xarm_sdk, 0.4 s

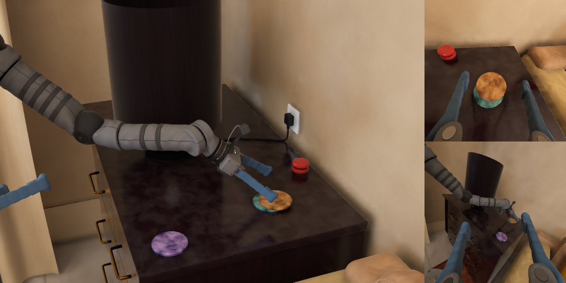R 340 -237 299, 44 89 -9, 83 -36 43, 124. L 848 175 74, 80 8 -59, 9 -100 0, 124. Camera 804 -1090 866, -8 88 -46, 100 9 -1
right.set_servo_cartesian([339.9, -236.6, 299.3, 101.7, -63.7, 143.3])
right.set_gripper_position(850)
left.set_servo_cartesian([847.5, 175.4, 74.1, -179.9, -53.8, 5.2])
left.set_gripper_position(848)

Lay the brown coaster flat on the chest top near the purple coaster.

right.set_servo_cartesian([339.8, -236.7, 299.4, 101.7, -63.7, 143.4])
left.set_servo_cartesian([854.3, 180.8, 73.0, -179.7, -54.1, 5.6])
